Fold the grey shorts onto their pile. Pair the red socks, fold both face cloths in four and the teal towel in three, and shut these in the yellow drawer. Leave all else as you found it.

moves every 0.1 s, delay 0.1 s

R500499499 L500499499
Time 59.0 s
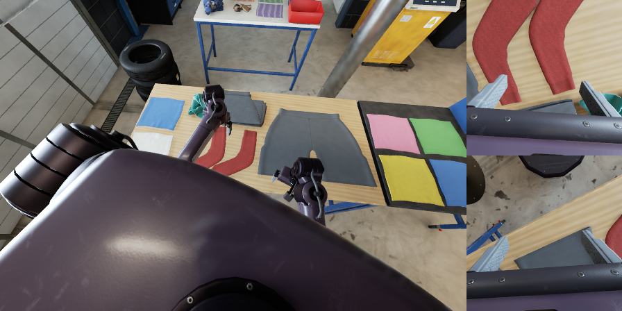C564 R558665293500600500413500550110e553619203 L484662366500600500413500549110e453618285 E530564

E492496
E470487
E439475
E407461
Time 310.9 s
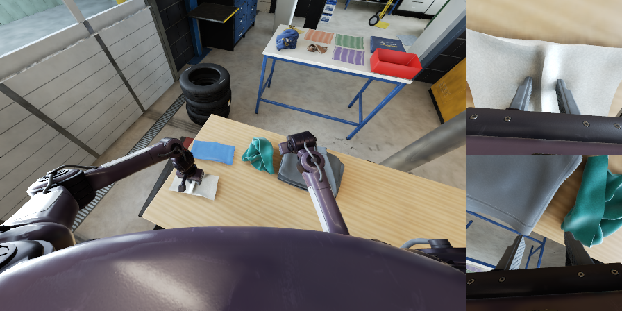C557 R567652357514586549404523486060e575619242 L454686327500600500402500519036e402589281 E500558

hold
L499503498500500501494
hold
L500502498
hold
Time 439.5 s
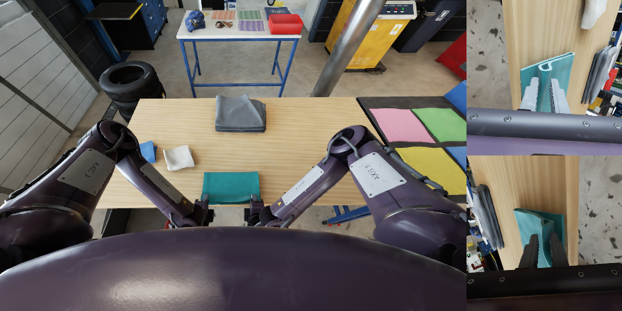C557 R524666302503561579498579439017e575577304 L473666301503562579502421561017e428575305 E500558

R500499489e503508496 L500500489e498507497
R501499488e502507496 L500499487e499507497
R500499487500500500507e501507496 L500498487500500499507e498506496
R500493484e505508494 L500492484e494507495
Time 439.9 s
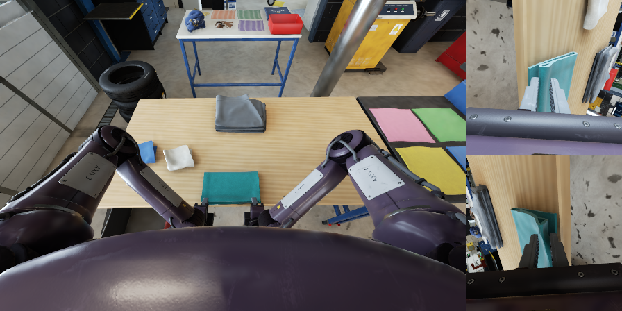C557 R524666298503561579498579439017e576581302 L473666297503561579502421561017e427578303 E500558

R500487482e509508493 L501487482e489506494
R500490488e507505495 L500491487e493504496
Le498500499
L500499500
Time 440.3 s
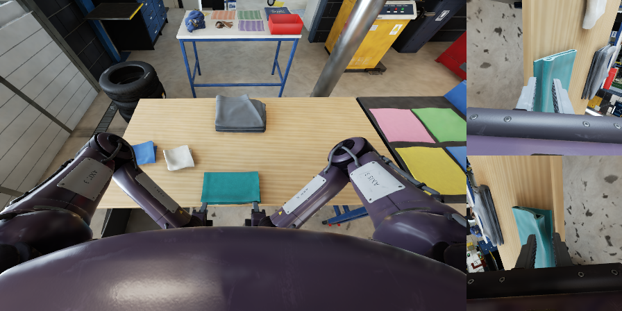C557 R524663292503561579498579439024e578583300 L473663292503562579501421562024e424580302 E500558

hold
R500499499
hold
hold
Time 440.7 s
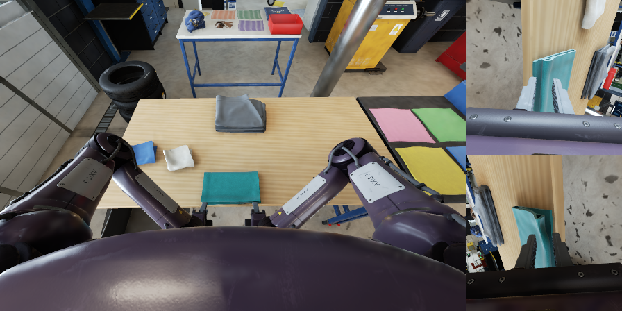C557 R524663292503561579498579439024e578583300 L473663292503562579501421562024e424580301 E500558

hold
hold
R500498500 L500498499
R500493500e501492501 L500493499e500492501
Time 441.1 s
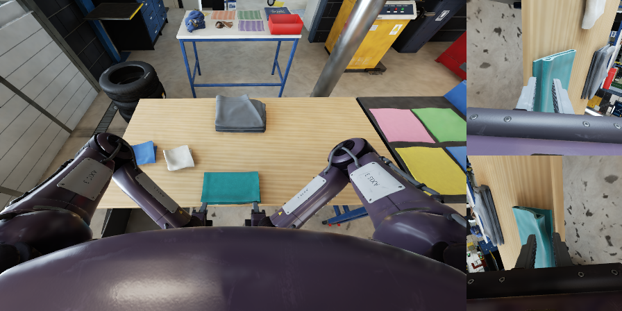C557 R524663292503561579498579439024e578583300 L473662292503562579501421562024e424580301 E500558

R500485499e500484501 L500485499e501484501
R500479498e501479500 L500479499e500479500
R500475498e503477500 L501474499e497477500
R501475499e503477500 L501475499e497477500
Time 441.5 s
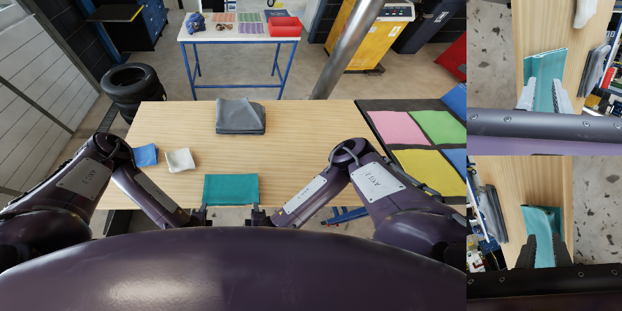C557 R524661292503561579498579439024e579584300 L473661292503562579501421562024e423581301 E500558

R501477500e502478500 L500478499e499478501
R500479500e501479500 L500480499e500479501
R500481499e500480500 L500480499e501479501
R500481499e500479500 L500480499e501479501
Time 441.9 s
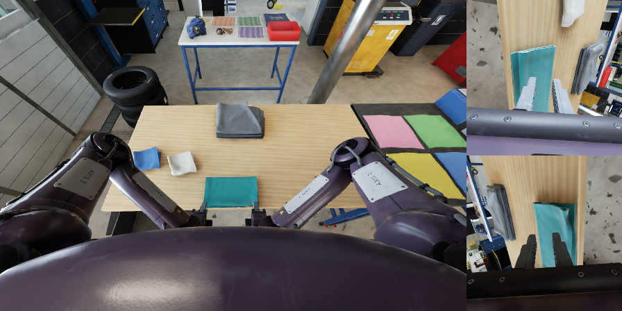C557 R524661292503561579498579439024e579583299 L473661292503562579501421562024e423579301 E500558

R500480499e500479501 L500480499e500479501
R500480499e501480501 L500481499e500480500
R500482499e500480500 L500482499e501480500
R500486499e496481500 L500486499e505481501
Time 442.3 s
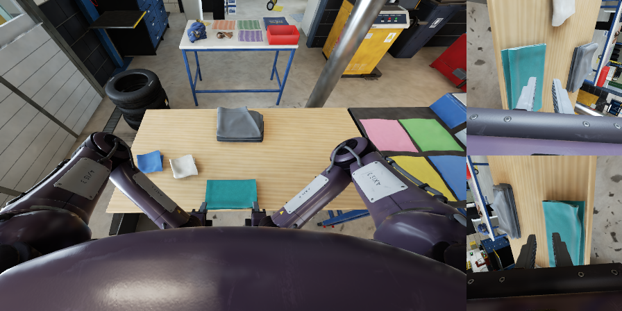C557 R524662292503561579498579439024e579584299 L473662292503562579501421562024e423581301 E500558

Re497488501 L500493499e505488501
Le502496501
R500499499
hold
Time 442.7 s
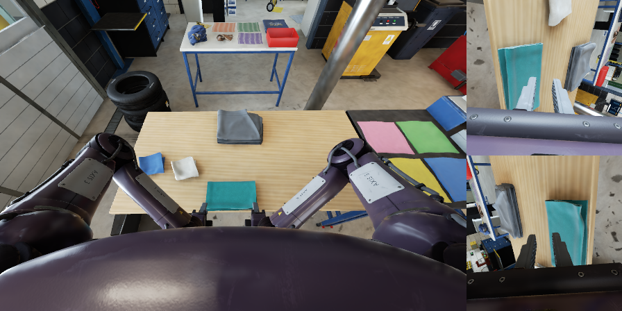C557 R524663292503561579498579439024e578583300 L473663292503562579501421562024e424580301 E500558

hold
R501500503497500500500 L500500503497500501503
R501500509493500501500 L500501508493500501506
R503501514490500501500 L499501513489500501500
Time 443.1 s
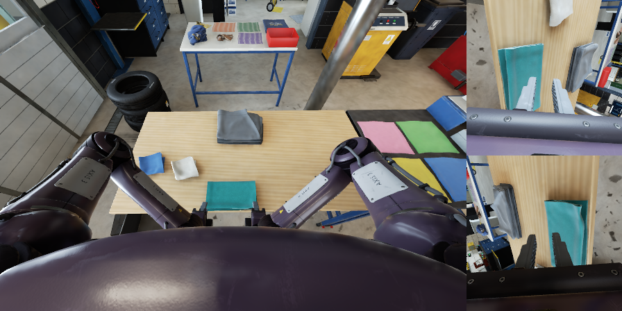C557 R524663295502567574498574433024e582581300 L473663294502567574502426567024e422577302 E500558

R505502517487500500500 L499502516486500501509
R507502518486500501500 L499502516485500500500
R509501517486500501500 L499502515485500500505
R510500516487500501500 L499502514485499500500e487479500
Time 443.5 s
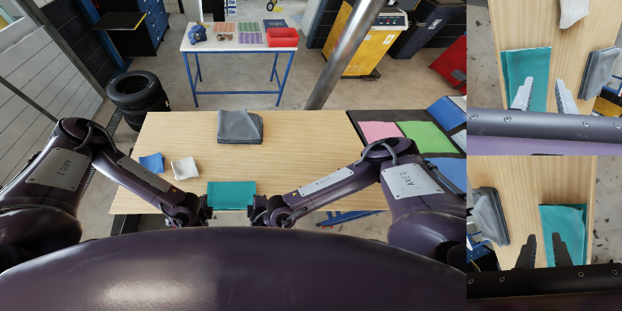C558 R527664302502579561497561421024e599577291 L472665301502581559503441581038e415566303 E500558

R513501515489502502500 L499502513486497500504
R518501516492504503500 L500502513488494498500
R522500517493506504500 L499503513490490496505
R525500517494507504500e518488487 L499505513491489496500
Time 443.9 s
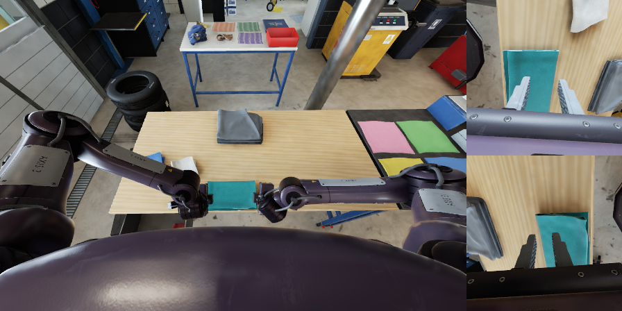C557 R535664310502588548490548413024e612579278 L472666307500590543493457590047e409563301 E500558

R530501515495507504500 L499506512490489496505
R534501515495507504500 L501507511490489496500
R536501513494506504500 L501508509491489496500
R531500510495505504500 L501506507493491497500
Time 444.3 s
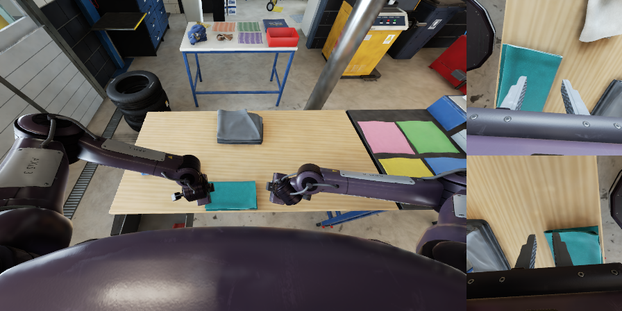C557 R549665317501592540478539411024e620572271 L472669312499596529475472593052e408563300 E500558

R523500506497504503500 L500504505495494498500
R512500503 L499502502497497499500
L499500500499499499503e502498501
Le502498501
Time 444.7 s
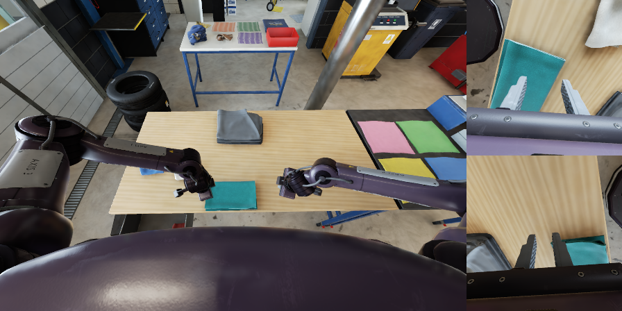C557 R556666319499593538474536410024e623569267 L472671314500597524469477592052e407563300 E500558

hold
hold
hold
hold
Le498505497
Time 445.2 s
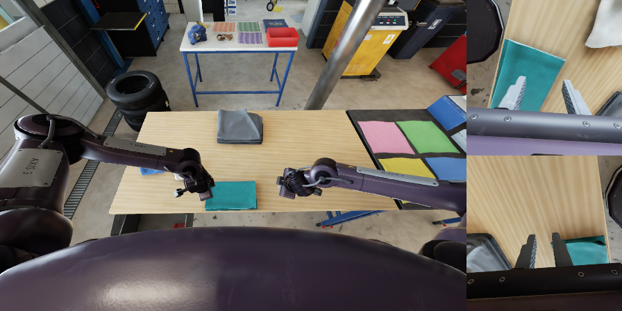C557 R556666319500593538474536410024e623569267 L472670314500597524469477592055e408563300 E500558

Le491517489
Le487526482
L499500498e489527481
Le492526481
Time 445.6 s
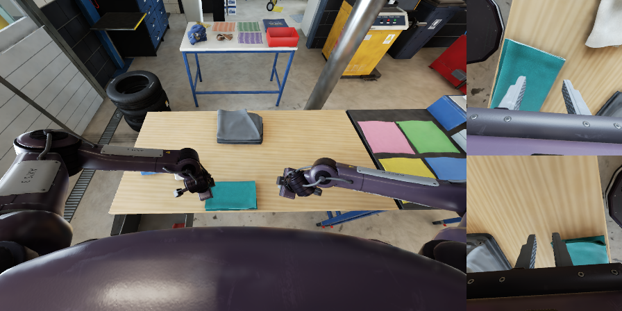C557 R556665319500593538474536410024e623569267 L472670314500597524469477592055e403573294 E500558

Le493526480
Le495525480
Le497524480
Le499524479
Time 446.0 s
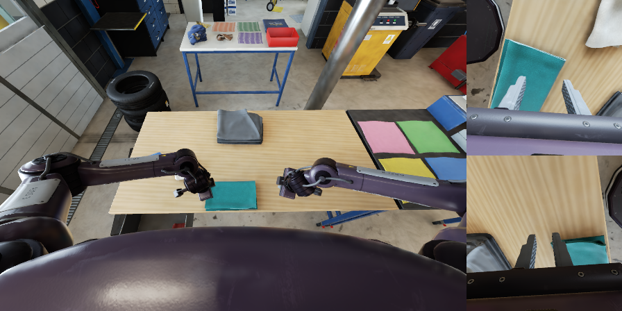C557 R556666319500593538474536410024e623569267 L472670314500597524469477592055e400584285 E500558

Le500524478
Le502523479
Le504522479
Le506522478
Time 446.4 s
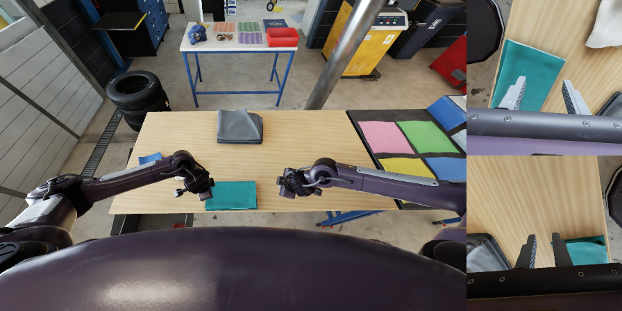C557 R556666319500593538474536410024e623569267 L472670314500597524469477592055e401594275 E500558

Le508522477
Le509521477
Le511521477
Le509515483
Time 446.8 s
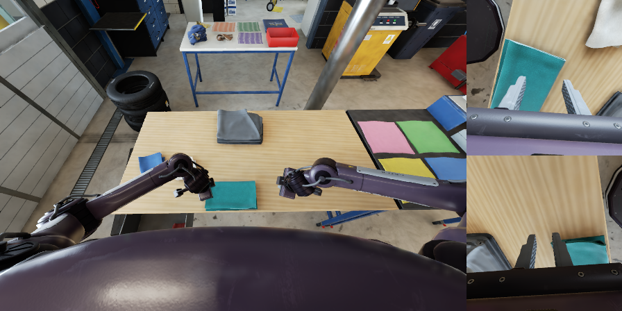C557 R556666319500593538474536410024e623569267 L472670314500597524469478592055e404603264 E500558

hold
hold
hold
L500502500500497500500
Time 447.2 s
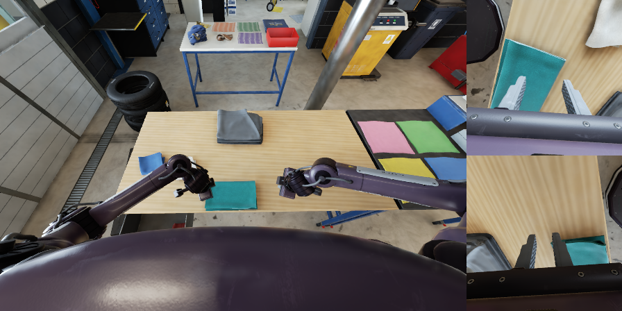C557 R556666319500593538474536410024e623569267 L472671314500597524469477592055e405605262 E500558

L500504500500493499500
L501507500499488498500
L501509501498485497500
L502509501498484497500
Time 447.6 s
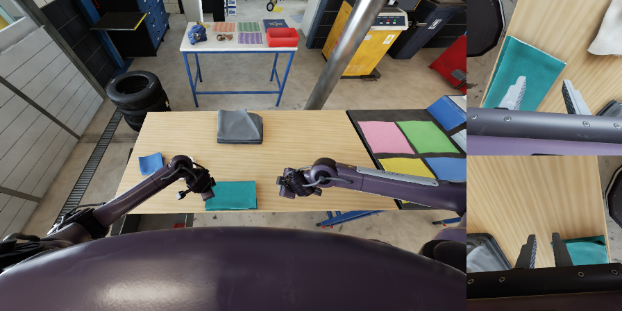C557 R556666319500593538474536410024e623569267 L473674315499598522454480586055e408607261 E500558

L501510501498484497500
L502511500498484497500
L501510500498484497500
L502510501499484497500
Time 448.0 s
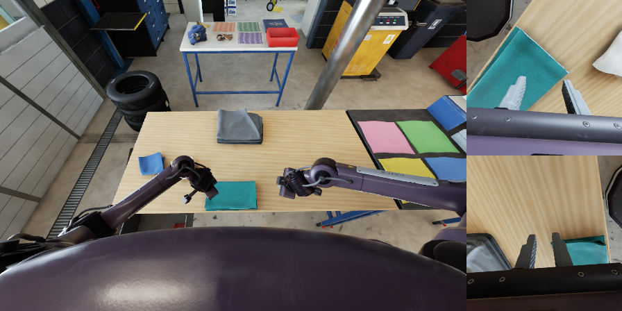C557 R556666319500593538474536410024e623569267 L474678316498598518433485573055e411610260 E500558

L501511500499484497500
L501511500498485497500
L502510501498485497500
L502511500498484497500
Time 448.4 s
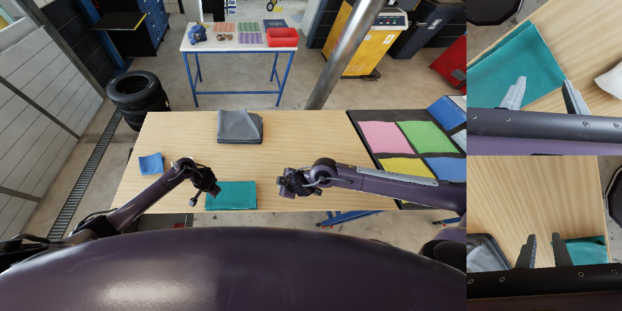C557 R556666319500593538474536410024e623569267 L475684316498599515417490555055e414612258 E500558

L501511500499484497500
L501511500499484498500
L501512499498484498500
L501512500498484498500
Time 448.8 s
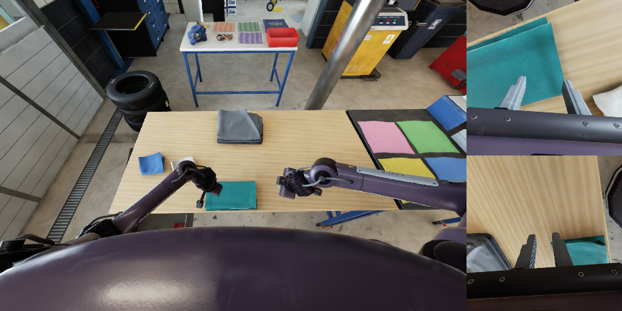C557 R556666319500593538474536410024e623569267 L475690317498599511405495529055e418614256 E500558

L501512500498484498500
L502512499498484498500
L501512499498485498500
L501510499499488498500
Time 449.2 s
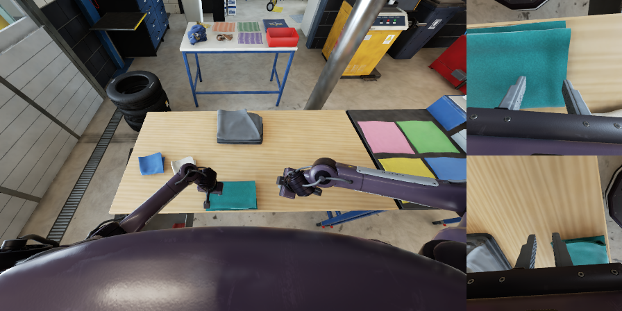C557 R556666319500593538474536410024e623569267 L476695317499600508400498508055e422616254 E500558

L500507499499491499500
hold
L499500500500499500500
hold
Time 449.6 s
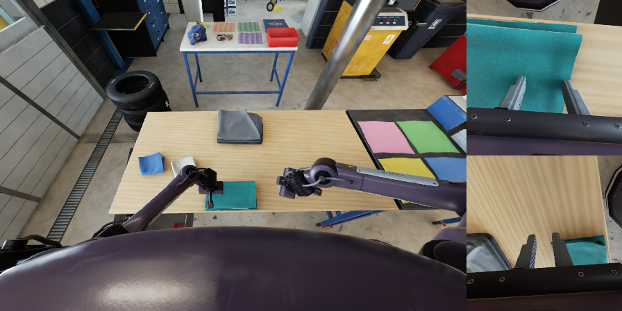C557 R556666319500593538474536410024e623569267 L476697317499600506400499500055e423616254 E500558

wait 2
L500500499
L500501499
L499502499
L499501499
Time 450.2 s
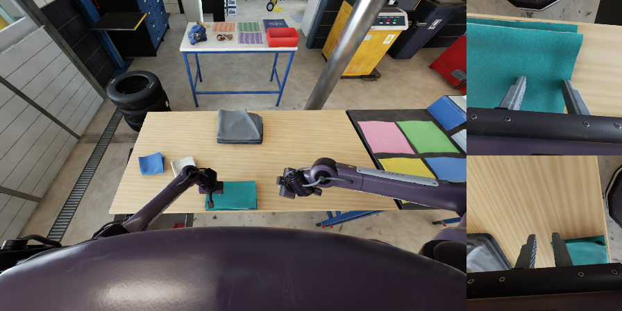C557 R556666319500593538474536410024e623569267 L476698317499600506400499500055e423616254 E500558

L499501499500500500497
L499501499500500500496
L499501499500500500509
L500501499500500500497
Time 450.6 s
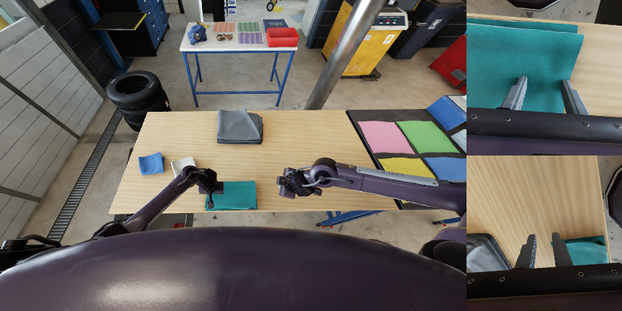C557 R556666319500593538474536410024e623569267 L476698317499600506400499500051e423616254 E500558

L501501499
L501501499501500500490
L502502499
L502501499500500500490
